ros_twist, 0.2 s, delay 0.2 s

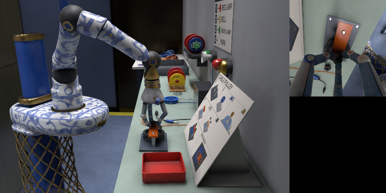R 503 36 933, 0 0 -100, -97 -22 0, 24, tips 0 -22 146, 18 10 147, -14 11 146. Base. Camera 1039 -882 1345, -51 82 -27, 85 52 -3

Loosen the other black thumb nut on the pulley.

twist: {linear: {x: 0.000, y: 0.003, z: -0.001}, angular: {x: 0.01, y: 0.01, z: -0.07}}
gripper: {position: 0.027}
thumb: {thumb_x: 0.000, thumb_y: -0.015, thumb_z: 0.003}
index: {index_x: 0.018, index_y: 0.012, index_z: 0.007}
middle: {middle_x: -0.013, middle_y: 0.010, middle_z: 0.005}
cmd_vel: {linear: {x: 0.000, y: 0.000}, angular: {z: 0.00}}
